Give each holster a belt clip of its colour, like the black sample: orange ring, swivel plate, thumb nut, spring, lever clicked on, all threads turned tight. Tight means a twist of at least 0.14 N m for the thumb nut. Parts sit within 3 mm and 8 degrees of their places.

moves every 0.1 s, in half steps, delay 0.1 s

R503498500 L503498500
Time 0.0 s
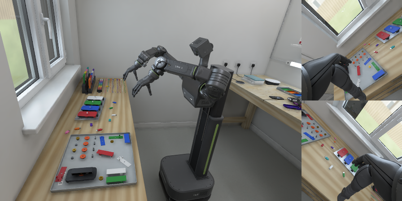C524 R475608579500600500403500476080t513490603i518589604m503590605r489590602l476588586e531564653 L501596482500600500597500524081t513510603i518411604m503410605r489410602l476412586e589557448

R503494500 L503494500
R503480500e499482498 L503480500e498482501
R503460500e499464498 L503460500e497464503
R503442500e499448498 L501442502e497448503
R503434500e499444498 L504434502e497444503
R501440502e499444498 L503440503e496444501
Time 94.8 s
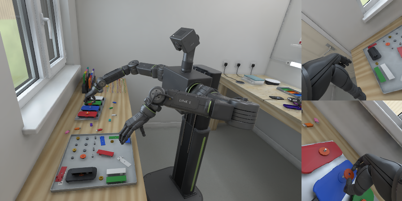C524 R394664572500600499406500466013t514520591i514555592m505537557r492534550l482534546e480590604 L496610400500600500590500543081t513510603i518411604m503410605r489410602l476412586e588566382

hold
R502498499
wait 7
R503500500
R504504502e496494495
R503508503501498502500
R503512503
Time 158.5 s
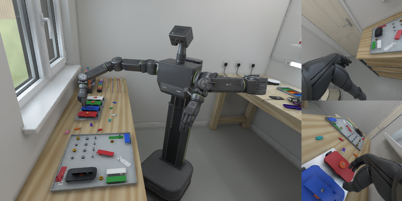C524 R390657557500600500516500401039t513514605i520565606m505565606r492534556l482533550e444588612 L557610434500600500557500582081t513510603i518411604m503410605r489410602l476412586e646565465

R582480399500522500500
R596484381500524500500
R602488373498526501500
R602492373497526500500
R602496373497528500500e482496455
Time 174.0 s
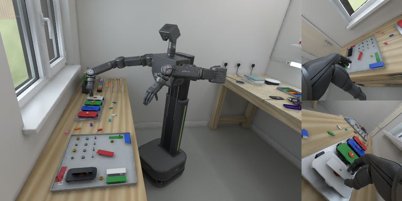C524 R384665620498600498518498402019t512522605i520553605m505554605r492536547l482535543e441598672 L514610491500600500576500565081t513510603i518411604m503410605r489410602l476412586e608564499

R503506500
R503506500
R503506500t501507498i499498499m500496498
Rt500501500i500499500m500499500
Rt500499500i500501500m500501500
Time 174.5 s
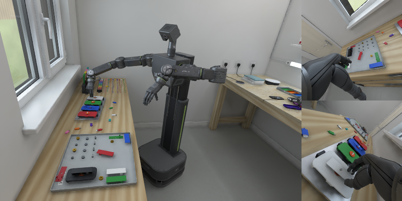C524 R384667620498600498518498402019t512522605i520553605m505554605r492536547l482535543e441599672 L514610491500600500576500565081t513510603i518411604m503410605r489410602l476412586e608564499

Rt500499500i500501500m500502500
Rt500498500i500502500m500502500
Rt500498500i500502500m500503500
Rt500494500i500508500m500508500r500500501l500499502
Rt500495500m500507500r500499503l501498503
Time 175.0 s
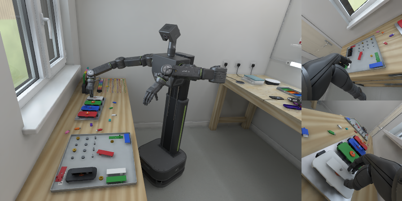C524 R384667620498600498518498402025t512519605i520556606m505557606r492536547l482535543e441599671 L514610491500600500576500565081t513510603i518411604m503410605r489410602l476412586e608564499

Rt501497500m500504500r500497504l500498504
Rr500499505
Rl500500502
Rr500501503
Rr500500502l501500501
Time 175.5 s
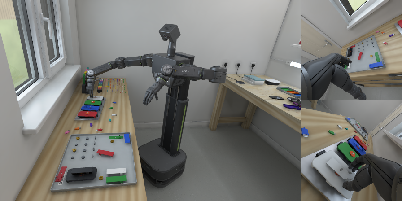C524 R384667620498600498518498402036t513515605i520563606m505564606r492534553l482533547e441599671 L514610491500600500576500565081t513510603i518411604m503410605r489410602l476412586e608564499

Rl500500501
Rr500500501l500500501
Rl500500502
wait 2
R501486502502500499500
R501474502505500496500t500499500i499502500m500502500
R501452502t500493500i499507500m500507500
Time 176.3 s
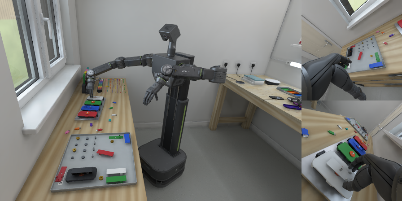C524 R384666620498600498518499402036t513515605i520563606m505564606r492534555l482533550e441599671 L514610491500600500576500565081t513510603i518411604m503410605r489410602l476412586e608564499

R503434500t500488500i500513500m500513500
R504420499502502499500t500484500i500516500m500516500e500460521
R506414498500504500500t500483498i500517499m500517499
R510412497500506500500t500486498i500512498m500513499
R513412494500506500500
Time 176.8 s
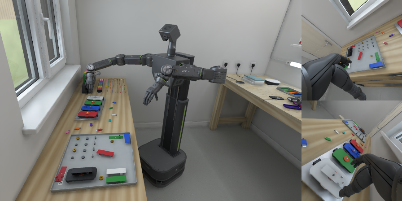C524 R384652620500600500517500401077t513495604i520585605m505584605r492534555l482533550e441592675 L514610491500600500576500565081t513510603i518411604m503410605r489410602l476412586e608565499

R515412493500508500500i500503499
R516412491500510500500
R522412489500514500500
R525412486500516500500
R530412482499520498500
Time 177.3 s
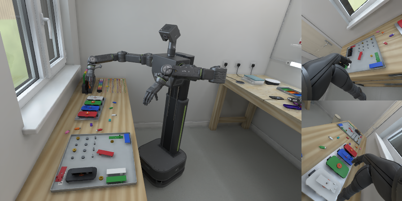C524 R387635618499600500510501400080t513489603i520590604m505589605r492534555l482533550e443586681 L514610491500600500576500565081t513510603i518411604m503410605r489410602l476412586e608565499

R534410481499522498500
R543410476500530500500
R554412467500536500500
R573422456500550500500
R591436443500562500500e519482528
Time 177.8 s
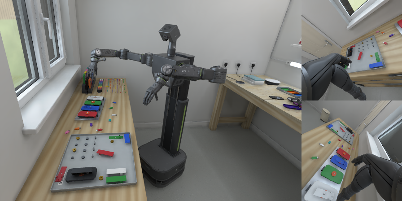C524 R395617613499600501490501401080t513489603i520590604m505589605r492534555l482533550e446581688 L514610491500600500576500565081t513510603i518411604m503410605r489410602l476412586e608565499

R606458436500572500500e514480520
R612478431499578498500e501484502
R610492432497576500500
R601496437497572500500
R583498450496560501500
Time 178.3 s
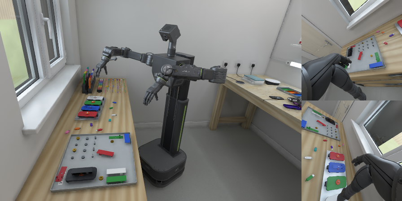C524 R416610599499600502443501418080t513489603i520590604m505589605r492534555l482533550e448578690 L514610491500600500576500565081t513510603i518411604m503410605r489410602l476412586e608565499

R564496461496546501500
R539498478497528500500
hold
hold
hold
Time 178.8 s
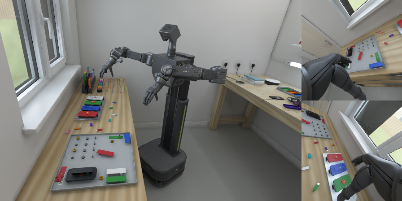C524 R426610593499600500424500435080t513489603i520590604m505589605r492534555l482533550e445576684 L514610491500600500576500565081t513510603i518411604m503410605r489410602l476412586e608565499

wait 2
Lm500501500
Li498500500m500513500r500507501l500501501
Li497500500m500540488r500532497l501517506
Li496500500m501546471r501553476l505544499
Li497500500m502534461r502545460l506552476
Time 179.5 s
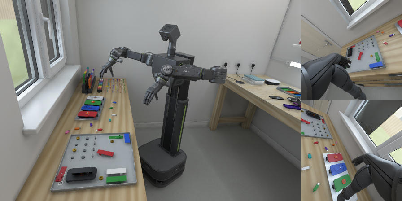C524 R426610593500600500424500435080t513489603i520590604m505589605r492534555l482533550e445576684 L514610491500600500576500565078t513510603i516411604m503429604r489423603l477417588e608565499

Lm502514470r501521460l504533460
hold
Ll500500487
Lm500500499r500499497l501500498
L490498501500492500500t500495501i500505501r500500498l500500497
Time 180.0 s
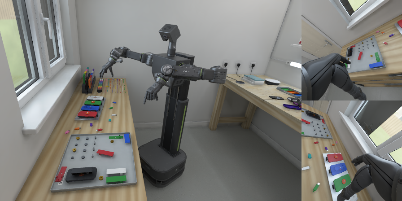C524 R426610593500600500424500435080t513489603i520590604m505589605r492534555l482533550e445576684 L514610491500600500576500565061t513511603i513411604m506463563r491466557l482467553e608565499

L472498498500480500500t500489501i500511501
L445498494500462500500t500488501i500512501
L417500492498444501500t500488500i500513500
L397500490498432501500t500488500i500513500
L387500491498426501500t500488500i500512500e322432513
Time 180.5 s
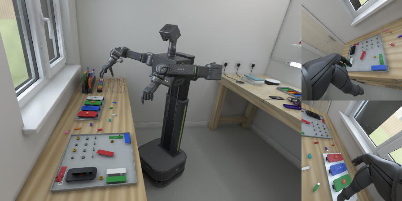C524 R426610593500600500424500435080t513489603i520590604m505589605r492534555l482533550e445576684 L507610490500600501564499577041t513497605i513425605m505463563r491466555l482467550e597559497

L387510491498426501500t500488500i500512500e314430535
L393530492497428500500t500490500i500512500e315446548
L406550491497434500500t500492500i500510500e332484546
L423566492498446501500t500491500i500505500e360518536
L441576493497458503500t500497499i500505499
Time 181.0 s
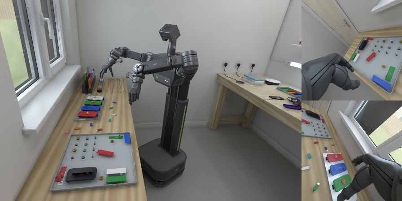C524 R425610593500600500424500435080t513489603i520590604m505589605r492534555l482533550e445576684 L484614488501600501518499598014t513481605i513445605m505463563r491466555l482467550e561547503

L455582494497468503500t502482494i503520493m500500498r500500499l501500499
L466584495498474501500t500497500i500501500m499500500r500500501l501500500
L473584496498478501500t500489497i501508497m500500499r500500499
L476582497500482500500t499506502i498491503m500500501r500500501
L480582498498486501500t499505502
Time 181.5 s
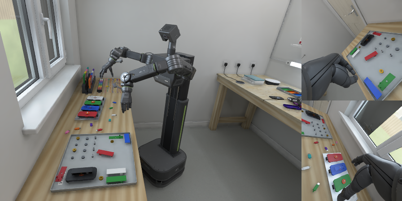C524 R425610593500600500424500435080t513489603i520590604m505589605r492534555l482533550e445576684 L474631487500600500493500600000t513469603i514455603m505463562r491467555l482467550e543557507

L485582497500488500500e456556514
L489582499498490501500e460552515
L492582499500492503500
L493582501500494503500
L494580500500494500500
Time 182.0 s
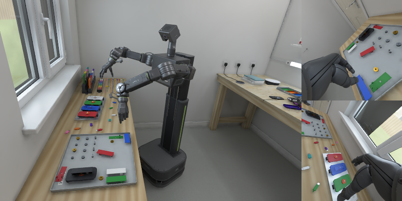C524 R425610593500600500424500435080t513489603i520590604m505589605r492534555l482533550e445576684 L470648487500600500484500599005t512474605i513449605m505463563r491467556l482467550e534568510

L497576500500496500500
L500566500
L501552502
L503534500
L503518500
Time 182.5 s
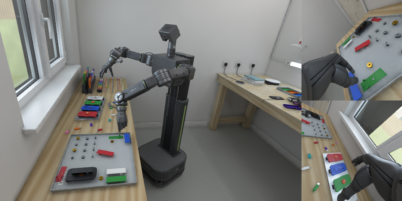C524 R425610593500600500424500435080t513489603i520590604m505589605r492534555l482533550e445576684 L469663487501600500481500598006t512474605i513449605m505463563r491467556l482467550e530580512

hold
hold
hold
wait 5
L504508502
L507520502e506524498
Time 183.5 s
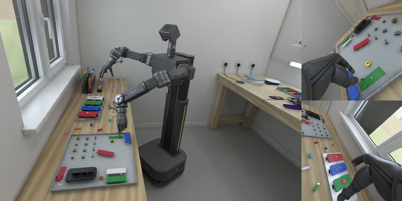C524 R425610593500600500424500435080t513489603i520590604m505589605r492534555l482533550e445576684 L469665487500600500482500598006t512474605i513449605m505463563r491467556l482467550e529581512

L508536503e503544497
L507544502
L506544500
L504538502
L503526500
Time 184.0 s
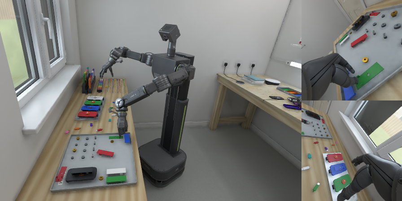C524 R425610593500600500424500435080t513489603i520590604m505589605r492534555l482533550e445576684 L469673487500600500481500598006t512474605i513449605m505463563r491467556l482467550e530588512

L503516500
L503508500
hold
hold
Lt500496500i500503500
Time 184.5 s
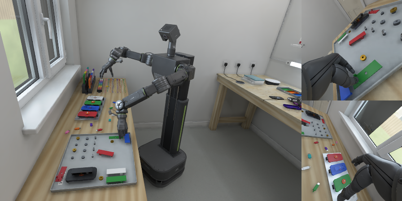C524 R425610593500600500424500435080t513489603i520590604m505589605r492534555l482533550e445576684 L469676487500600500481500598005t512474605i513449605m505463563r491467556l482467550e529591513

Lt500493500i500505500
Li500505500
Lt500494500i501506500
L503498500t500494500i501506500
L503494500t501495498i501505498m500500499r500500499
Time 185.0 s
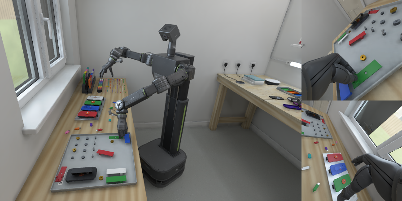C524 R425610593500600500424500435080t513489603i520590604m505589605r492534555l482533550e445576684 L469676487500600500481500598000t512467605i514454606m505463563r491467556l482467550e529591513

L503488500t501490496i501509496m500500497r500500498l500500498
L503476500t502489495i502511495r500500497
L503462500t502489496i502511496m500500497l501500498
L503442500m500500497r500500498l501500498
L503426500r500500498e512452487
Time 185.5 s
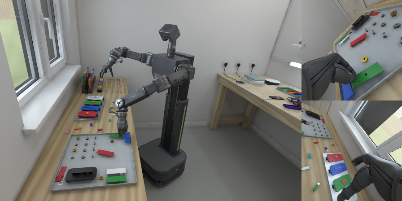C524 R425610593500600500424500435080t513489603i520590604m505589605r492534555l482533550e445576684 L469672487500600500482500598000t512466604i514455605m505463559r492467553l483467548e530589512

L503418500m500500497r500500498l500500498e512444490
L503424500
L504448499m500500498r500500498l500500498
L503472500m500500498r500500498
L503490500
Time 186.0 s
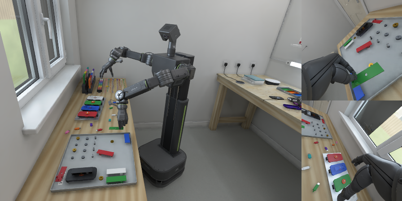C524 R425610593500600500424500435080t513489603i520590604m505589605r492534555l482533550e445576684 L469658487500600500482500598000t512466605i514455605m505463555r492467550l482467545e533579509

hold
Lt502489496m500499498r500499499l500499499
hold
B500500498
B500501493
Lr500499499l500499499 B500502485
B500503477
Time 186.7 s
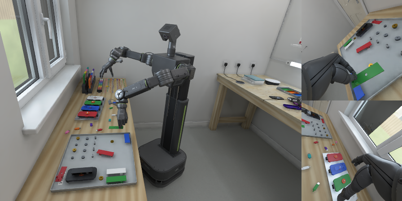C524 R425610594500600500424500436080t513489603i520590604m505589605r492534555l482533550e445576685 L468657488500600500482500598000t512466604i514455605m505462552r492466548l482466544e532578509

B499505469
B499506461
Lr499499499 B499507454
B500507447
B499508441
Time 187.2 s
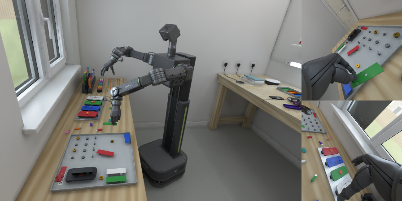C524 R425610609500600500416500445080t513489603i520590604m505589605r492534555l482533550e456576696 L455657498500600500494500600000t512466604i514455605m505462552r492465547l482465543e521578512

B499509435
B499510430
B500511425
B500511421
R503498497 B499511418
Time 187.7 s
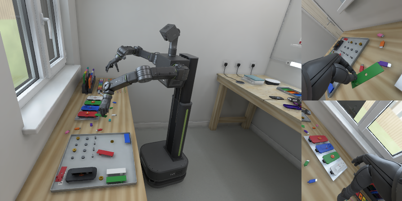C524 R429610638500600500406500467080t513489603i520590604m505589605r492534555l482533550e480576715 L432657523500600500518500598000t512466604i514455605m505462552r491465547l482465543e499578520

B499512416
B499512414
B500512413
B499512413
B499513414
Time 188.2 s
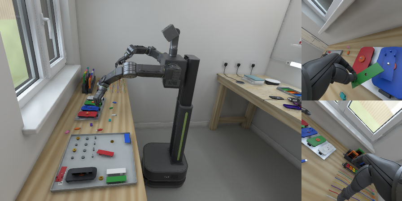C524 R445610672500600500400500497080t513489603i520590604m505589605r492534555l482533550e516576731 L413657562500600500547500588000t512466604i514455605m505462552r491465547l482465543e476578539

B499512415
B500512418
B499511421
B499511424
B499510428
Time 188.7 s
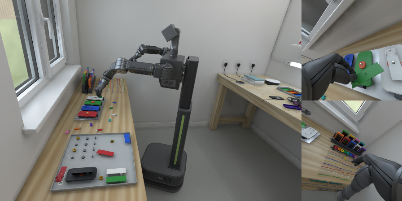C524 R469610699500600500404500527080t513489603i520590604m505589605r492534555l482533550e555576734 L406657604500600500571500570000t512466604i514455605m505462552r491465547l482465543e459578563

B500510433
B500509439
B499508445
B499506452
B499505459
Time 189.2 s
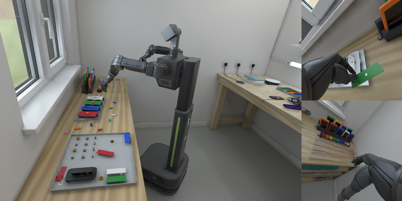C524 R493610715500600500413500549080t513489603i520590604m505589605r492534555l482533550e585576728 L409658637500600500586500551000t512466604i514455605m505462552r491465547l482465543e452578585

B500505467
B500504474
B500503482
B500501490
hold
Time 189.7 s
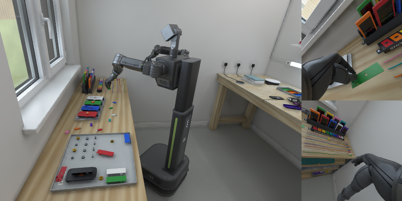C524 R506610720500600500419500558080t513489603i520590604m505589605r492534555l482533550e599576723 L414658652500600500591500541000t512466604i514455605m505462552r491465547l482465543e450578596

hold
hold
hold
L493494482500514500500t503489496r500499500
L484490469500528500500
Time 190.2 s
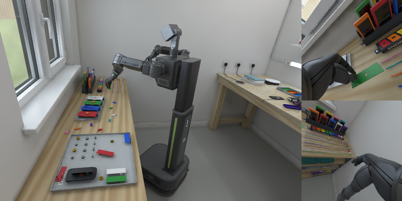C524 R507610720500600500419500559080t513489603i520590604m505589605r492534555l482533550e600576723 L414657653500600500591500541000t513466604i514455605m505462552r491464547l482465543e450578597

L473488447502550499500
L466488432502564499500
L461492420502574499500e467498363
L460494419502578499500e474522349
L458494417500580500500e484534348
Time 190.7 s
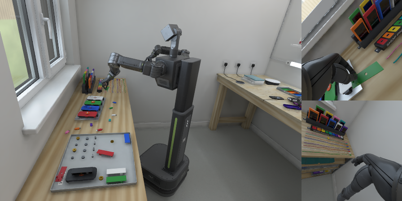C524 R507610720500600500419500559080t513489603i520590604m505589605r492534555l482533550e600576723 L408656642500600500600500503000t513466604i514455606m505462552r491464547l482465543e445574580

L457496416500580500500e497524361
L455496417501580502500e507516376
L458500417500578500500e513516392
L457502419502578499500
L457502419500580500500e516522426
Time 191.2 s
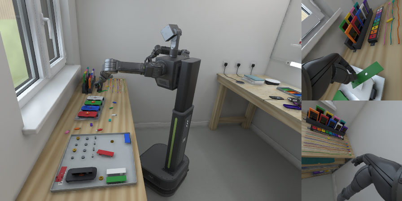C524 R507610720500600500419500559080t513489603i520590604m505589605r492534555l482533550e600576723 L399655626501600499586499449000t513466604i514455606m505462552r491464547l482465543e443579552

L455506417501580502500
L454508418501580502500
L455512423501576502500
L462516430503572500500
L473520447504558502500
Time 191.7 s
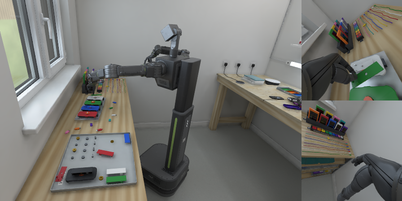C524 R507610720500600500419500559080t513489603i520590604m505589605r492534555l482533550e600576723 L389657609501600498547498412000t513466604i514455606m505462552r491464547l482465543e446585539

L483520462504542502500
L493516480503524503500
L499508490501512502500
hold
L502498499
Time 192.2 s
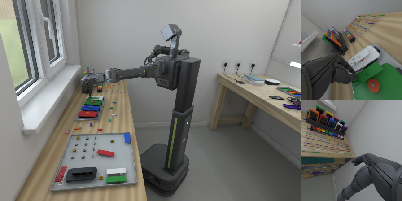C524 R507610720500600500419500559080t513489603i520590604m505589605r492534555l482533550e600576723 L386661603500600501525501403000t513466604i514455606m505462552r491464547l482465543e447592540

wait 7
L503500497
L502500493499502498500
L501502489500502497500
L501502486
L503502485500502497500
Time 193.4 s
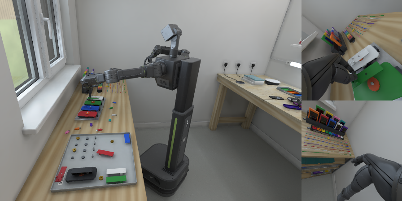C524 R507610720500600500419500559080t513489603i520590604m505589605r492534555l482533550e600576723 L385661602501600500524500403000t513466604i514455606m505462552r491464547l482465543e447593540

L503502485500502497500
L501502483500504497500
L500502484
L501504486502504499500
L502506490502502499500
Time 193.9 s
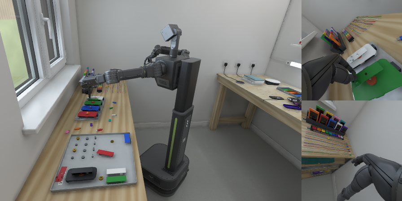C524 R507610720500600500419500559080t513489603i520590604m505589605r492534555l482533550e600576723 L385662599503600500522500402000t513466604i514455606m505462552r491464547l482465543e447594540

L502510493
L502510496
L502508499
L503506500
L502504499
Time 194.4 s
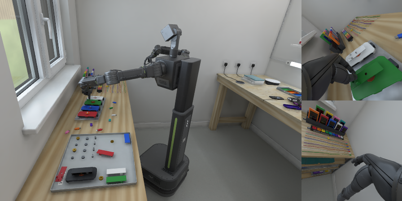C524 R507610720500600500419500559080t513489603i520590604m505589605r492534555l482533550e600576723 L385664598503600501521500402000t513466604i514455606m505462552r491464547l482465543e447595540

hold
L500500500
hold
L501500502
L503500500
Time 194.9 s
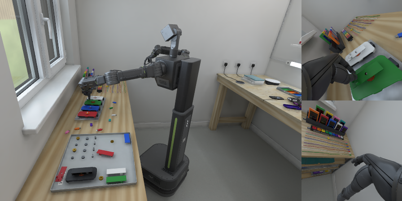C524 R507610720500600500419500559080t513489603i520590604m505589605r492534555l482533550e600576723 L385665598503600501521500402000t513466604i514455606m505462552r491464547l482465543e447596541

L504500499
L504500499
L503502497
hold
L503504500
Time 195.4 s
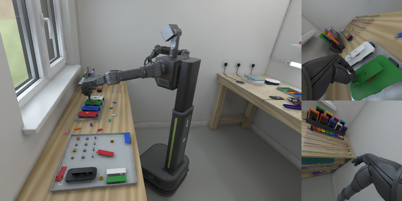C524 R507610720500600500419500559080t513489603i520590604m505589605r492534555l482533550e600576723 L385665598503600501521500402000t513466604i514455606m505462552r491464547l482465543e447596541

L503506500
L503506500t501490496
L502504499t501495498i501505498
L502502499t501500500i500499500
Lt500501500
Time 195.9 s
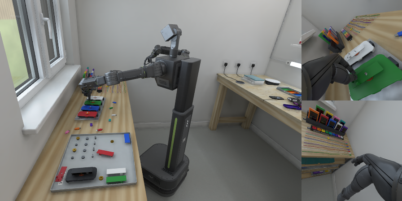C524 R507610720500600500419500559080t513489603i520590604m505589605r492534555l482533550e600576723 L385667598503600501521500402000t513466604i514455605m505462552r491464547l482465543e447597541

Lt500501500i500498500
Lt500502500i500498500
Lt500503500i499497500
Lt500505500i499495500m500500502r500500502l501502502
Lm500501506r500502505l500501504
